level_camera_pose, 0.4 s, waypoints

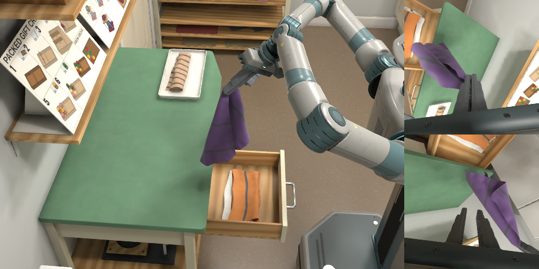R 153 1094 1437, -61 51 -60, 38 -47 -80, 23. L 67 963 1226, -65 76 5, -70 -57 -43, 2. Base. Camera 2195, -1 69 73, 100 2 0
R538773609439551440538453420023 L517741557435576505430443457002 B500500500

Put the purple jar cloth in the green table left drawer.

R537782603435539435559473424023 L516740557435576505430443457000
